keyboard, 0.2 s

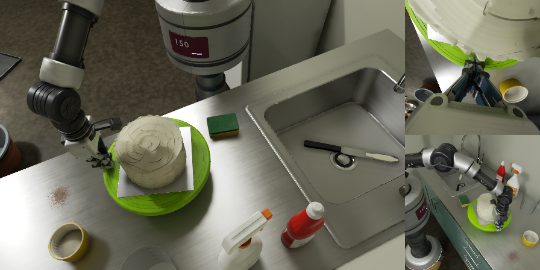R -326 659 363, 0 100 0, 7 0 -100, 0. Camera 1662, -7 83 55, 100 9 0

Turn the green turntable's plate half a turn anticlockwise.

> d4 s20 q8
